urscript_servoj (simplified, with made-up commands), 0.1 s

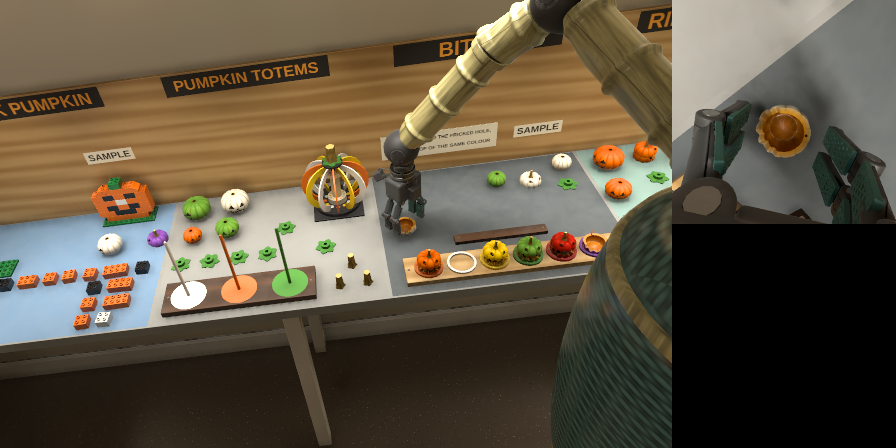R joints 117 12 22 90 -44 -38 32, 806 -148 41, 0 0 -100, 9 -100 0, 77. Torso joints 689. Base. Camera -64 557 1054, 65 -37 -67, -58 -81 -12
servoj([2.0379, 0.2099, 0.3843, 1.5723, -0.7606, -0.6557, 0.5530])
rq_move(79)
set_torso([0.689])
set_base([0.000, 0.000, 0.0000])

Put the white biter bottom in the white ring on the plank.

servoj([2.0192, 0.2021, 0.3781, 1.5644, -0.7620, -0.6397, 0.5550])
set_base([0.000, 0.000, 0.0002])
